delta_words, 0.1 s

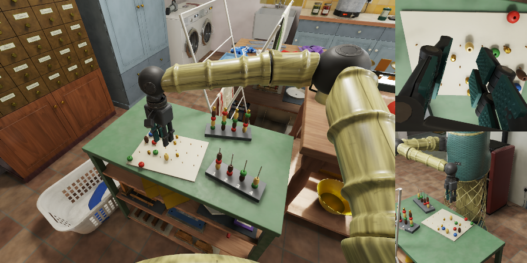R -129 503 515, 1 100 -1, -84 1 54, 33. Base. Head 0 43. Camera 681, 0 68 74, 100 0 0

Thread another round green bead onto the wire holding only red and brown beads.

R left 52 down 17 away 8 tipaway 0 B500500500
